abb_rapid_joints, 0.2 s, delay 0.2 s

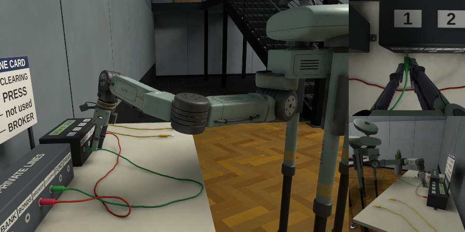R joints -40 93 81 89 101 87 -50, 856 -47 66, 31 0 -95, 1 -100 0, 14. Torso joints 618. Base. Camera 567 922 417, 0 -97 -25, -100 1 -2
MoveAbsJ [-39.7,92.9,80.7,89.4,101.2,87.5,-49.8], vmax, fine, tool0;
g_MoveTo 13.6;
Set_torso [617.6];
Set_base [0.0,0.0,0.0];

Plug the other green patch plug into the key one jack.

MoveAbsJ [-37.8,92.8,81.0,85.0,101.7,86.1,-47.0], vmax, fine, tool0;
g_MoveTo 0.0;
Set_base [0.1,0.0,0.0];
